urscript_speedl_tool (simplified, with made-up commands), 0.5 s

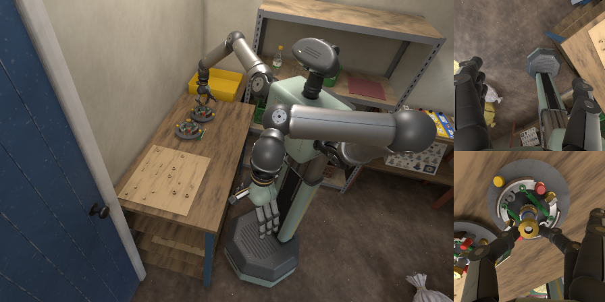R -84 1014 1507, 2 100 -2, 81 0 58, 23, tips 0 -22 145, 23 89 140, 0 19 146, -23 91 139. L 125 626 404, 0 100 0, -52 0 86, 126, tips 0 76 145, 23 -74 147, 0 -74 147, -23 -74 147. Base. Camera 1135, 6 70 71, 100 -8 0

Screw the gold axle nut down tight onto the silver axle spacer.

right: speedl(in_tool([0.001, 0.000, 0.001, 0.02, -0.01, 2.21]), a=5)
right: rq_move(241)
right: set_thumb([0.000, 0.009, -0.005])
right: set_index([0.000, -0.005, 0.002])
right: set_middle([0.000, -0.011, -0.005])
right: set_ring([0.000, -0.006, 0.004])
left: speedl(in_tool([0.001, 0.000, 0.000, 0.00, 0.00, 0.00]), a=5)
left: rq_move(0)
left: set_thumb([0.000, 0.000, 0.000])
left: set_index([0.000, 0.000, 0.000])
left: set_middle([0.000, 0.000, 0.000])
left: set_ring([0.000, 0.000, 0.000])
set_base([0.000, 0.000, 0.002])
